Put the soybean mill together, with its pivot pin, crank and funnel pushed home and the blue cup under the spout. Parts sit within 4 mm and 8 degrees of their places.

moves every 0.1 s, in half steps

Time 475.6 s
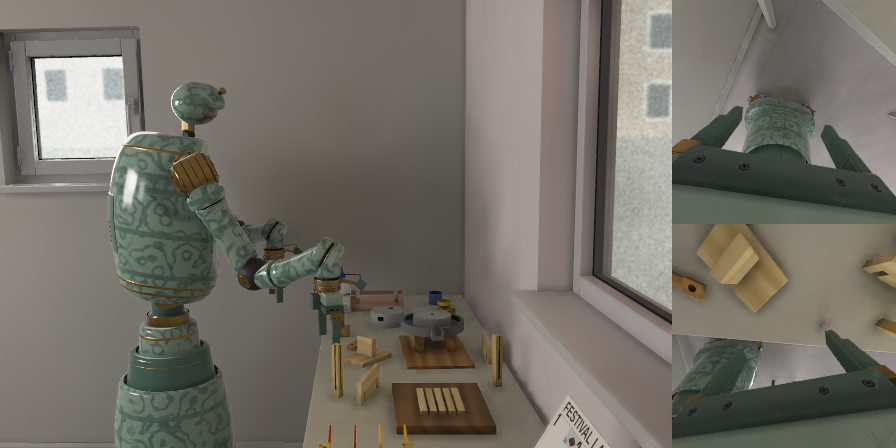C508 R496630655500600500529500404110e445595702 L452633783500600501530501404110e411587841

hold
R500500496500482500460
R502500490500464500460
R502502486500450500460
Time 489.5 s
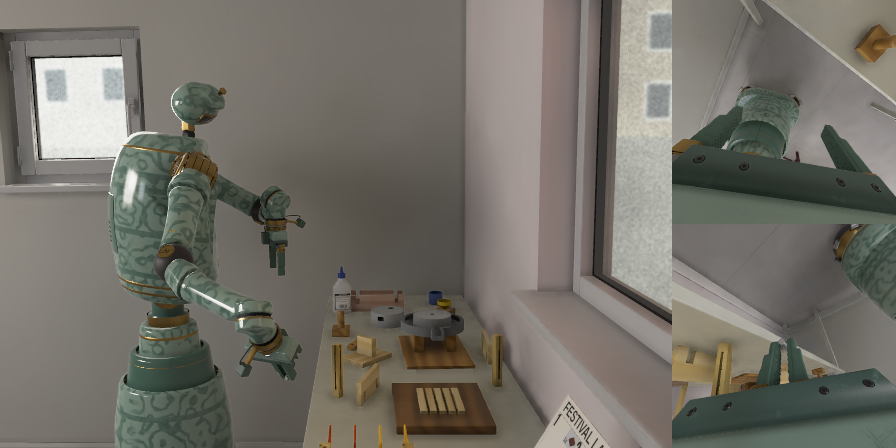C508 R475636615528579554411500545011e408573632 L456605757500600500530500404110e439567825

B511488490
R501502498502500501500 B515483486
B519478482
B523474479
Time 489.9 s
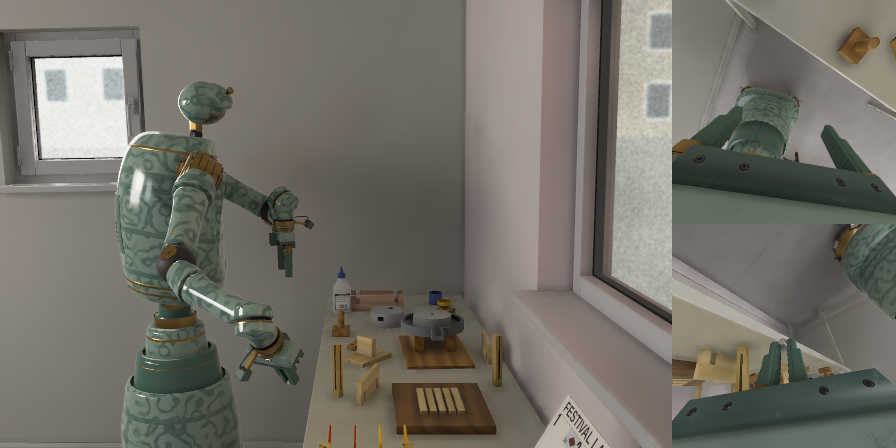C508 R478636607530579554413500549011e411573626 L464605749500600500526500403110e450567817

B526471476
B528468474
B530466471
B531464470
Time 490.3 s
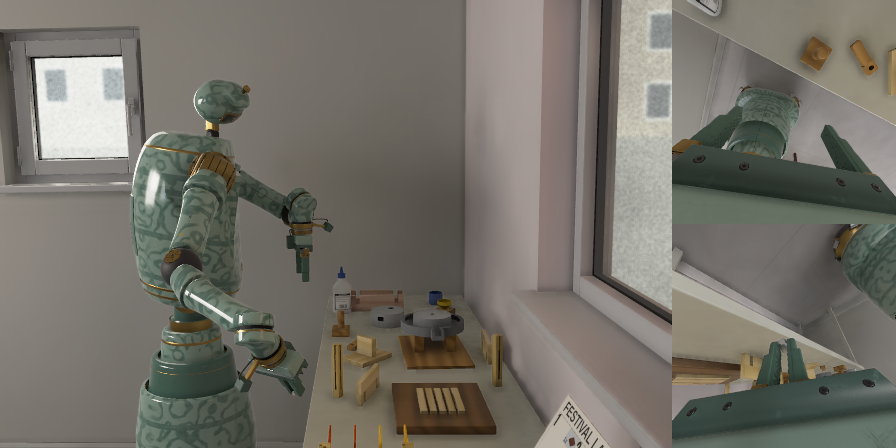C508 R482636590534579551417500555011e417573614 L479605732500600500518500402110e470567802

B532463469
B532463470
B532464470
B531465471
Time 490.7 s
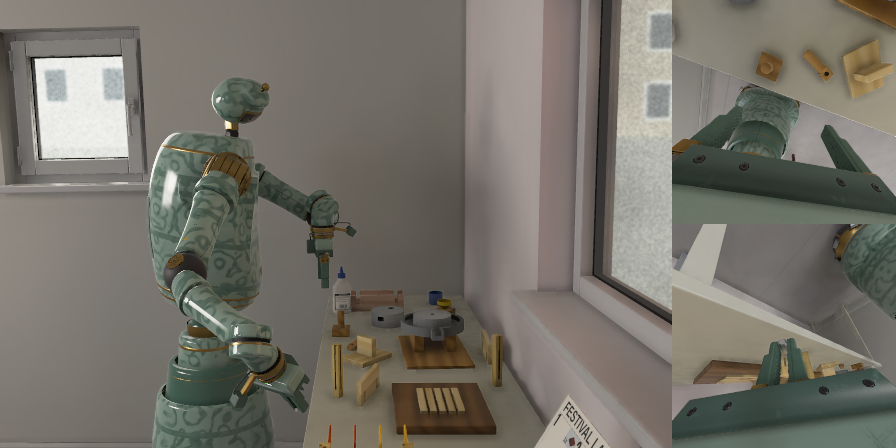C508 R484636569538579548422500562011e422573599 L495605711500600501509501400110e492567782

B529467473
B526470475
B523473478
B520477481
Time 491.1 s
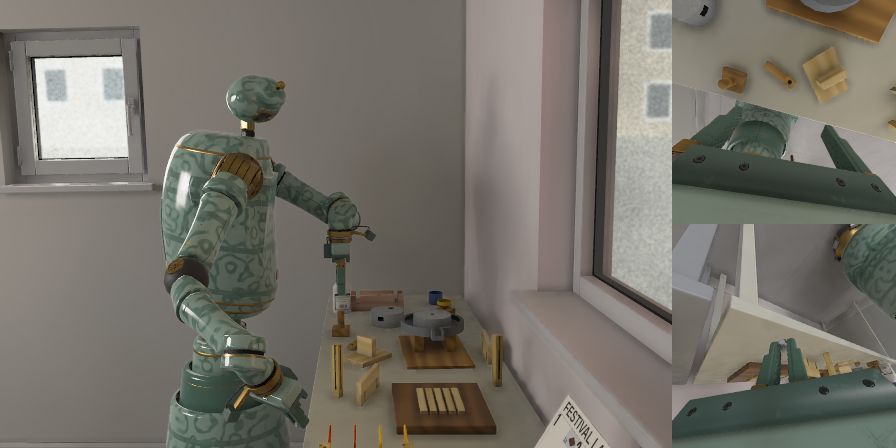C508 R485636552542579545427500568011e425573587 L506605693500600501502501400110e508567763

B516482485
B512487489
B508492493
B504496497
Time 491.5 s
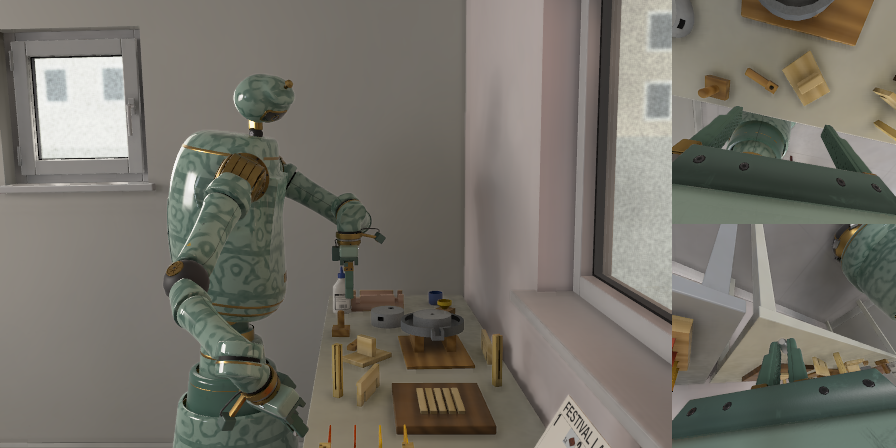C508 R486636544543579544429500571011e427573581 L511605684500600501499501400110e516567754

hold
hold
hold
hold
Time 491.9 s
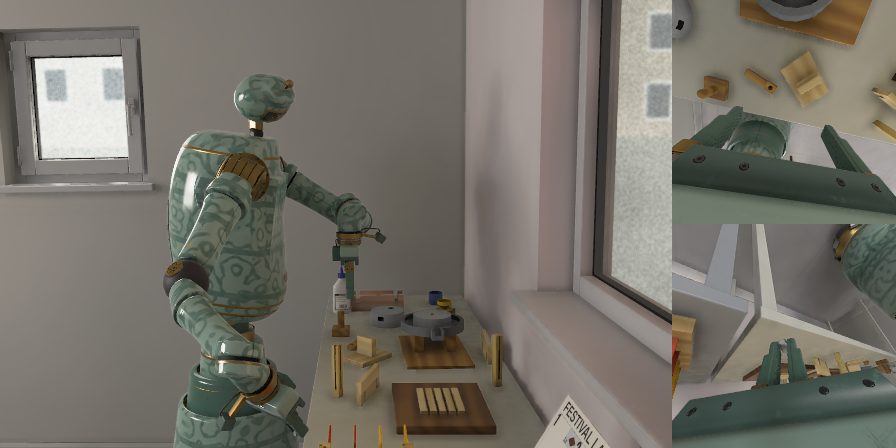C508 R486636544543579543429500571011e427573581 L511605684500600500498500400110e516567754

R519490522493492492500 L511508525498518499500
R537480548484484486500 L522516552496536500500
R553472571478478481500 L531522576493550501500e469546578
R563466578475474478500 L536526585494560499500e454552585
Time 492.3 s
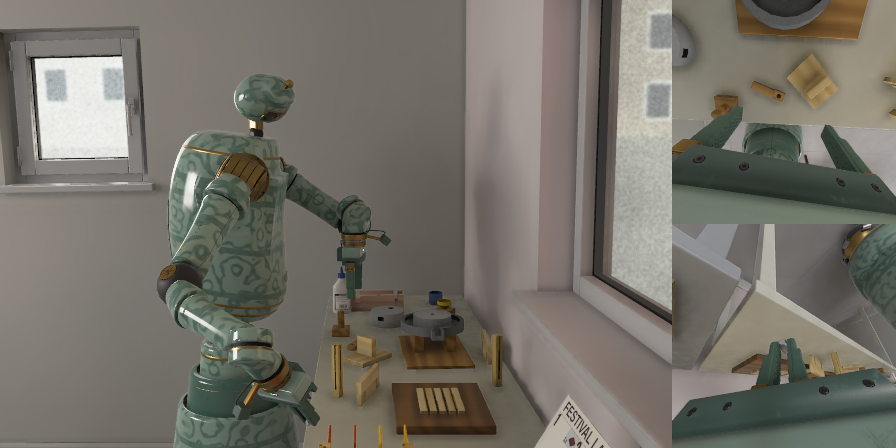C508 R492633552545580540423513563011e422576585 L515608693500600498476498403110e513572764

R566466581473472477500 L539530588493564497500e448550584
R567466584471472476500 L540530591493564497500e444542580
R569466585471472476500 L540530591493564497500e440538574
R570464583471472478500 L540528591494566495500e438530564
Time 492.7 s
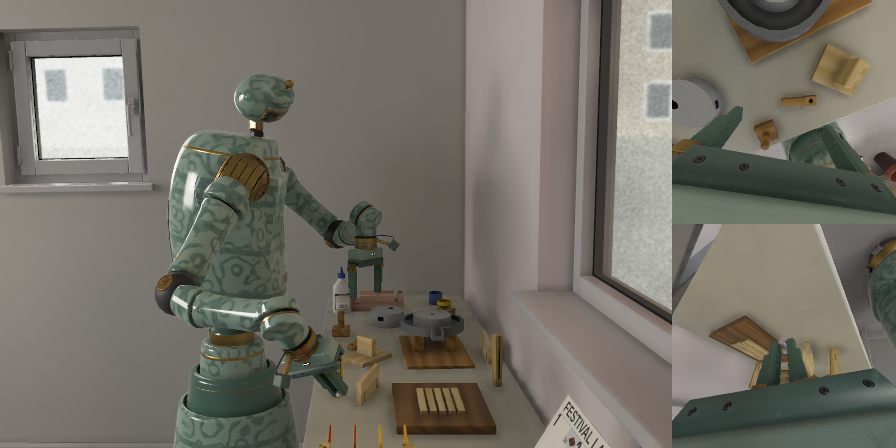C508 R506626570551579533417537541011e419583594 L524614712499600492435493424110e501582781

R567466584470470480500e516530532 L538530590494566493500e441526557
R567464584470470480500e522530530 L540530591493564492500e443520551
R567464584470472480500e526528525 L540530589493564492500e450514545
R567464584469472481500e532526521 L540530589493564492500e456508539
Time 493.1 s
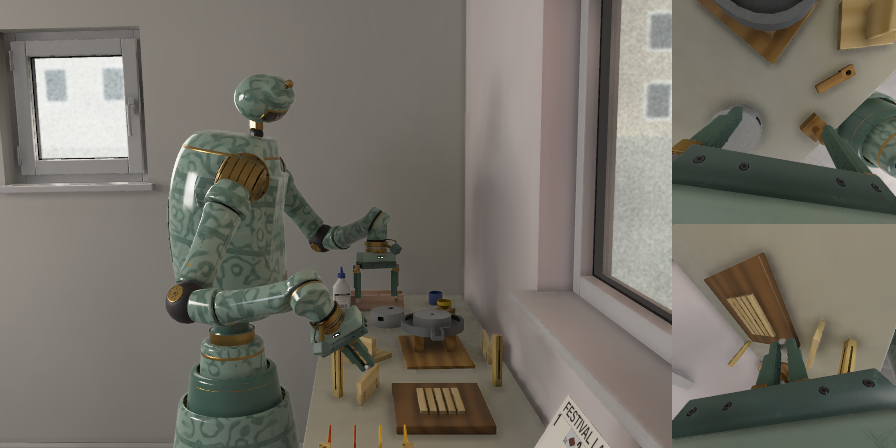C508 R520619587556578526417555513011e423589599 L532621731498599488408494462110e489586792

R565466583467472480500 L540530589493564490500e460506534
R565468585466472482500 L540532586492562490500
R561472588466472482500 L530536569493548490500
R558476590465472484500 L519536544497532492500
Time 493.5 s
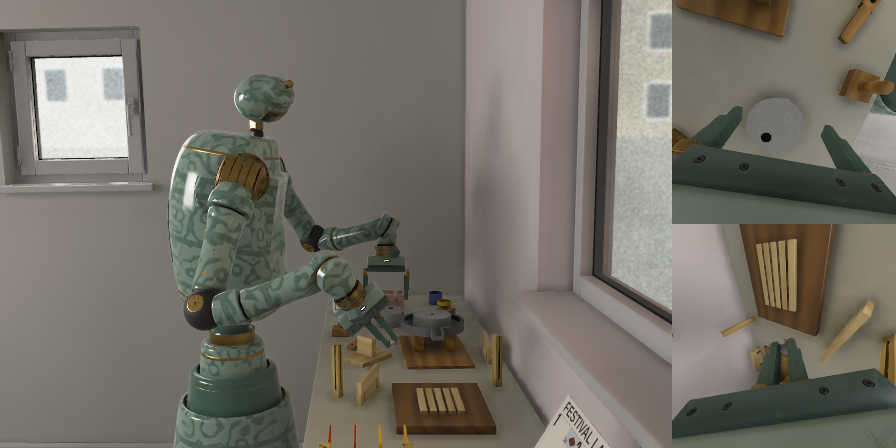C508 R534613605562577519426564481011e432594604 L539628749498598483400498503110e482587798

R551482594465474484500 L508524521500516496500
R547486599465474486500 L502508505501506498500
R543490603465472486500e546524548 L500500500
R538494603464472488500e545522551
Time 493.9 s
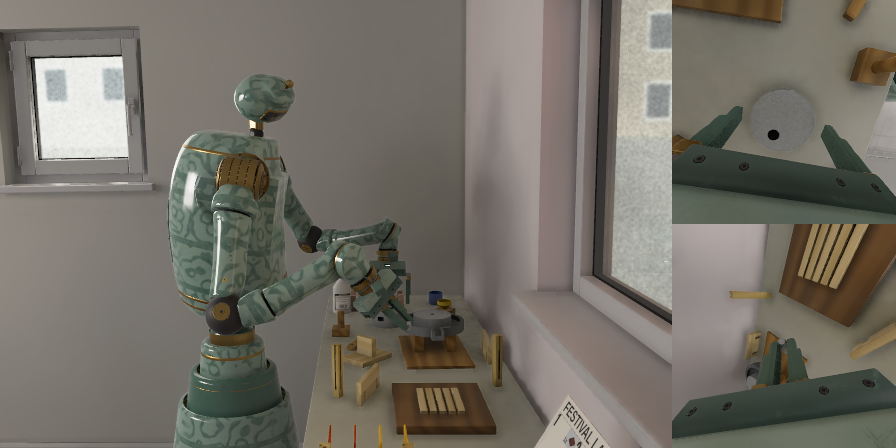C508 R545611626566574511439562451011e442599611 L540631752498599483401500511110e480587798

R534498604464474488500e543518551
R534500604464476488500e543514546
R534500604464476488500e547512546
R533500605463474490500e552508546
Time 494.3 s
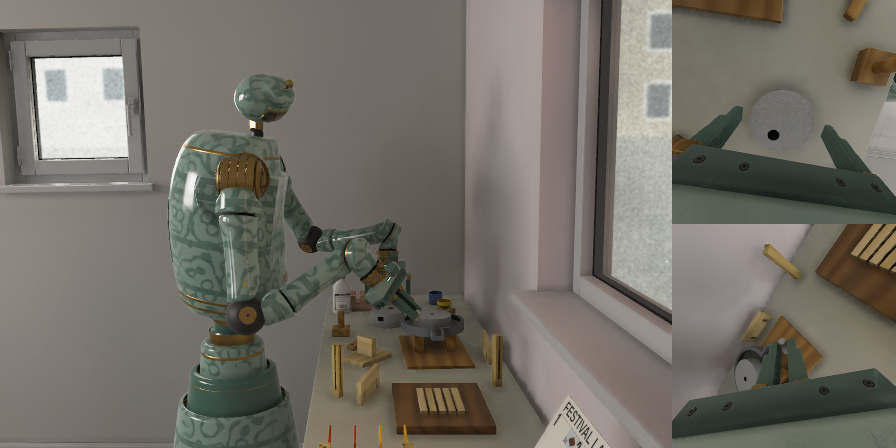C508 R552611648571570504455550426011e452602622 L540631752498599483401500511110e480587798

R533500605462474491500e555504547
R534498604462476491500e556498550
R534498604460476491500e560494552
R531500605459476492500e562490553
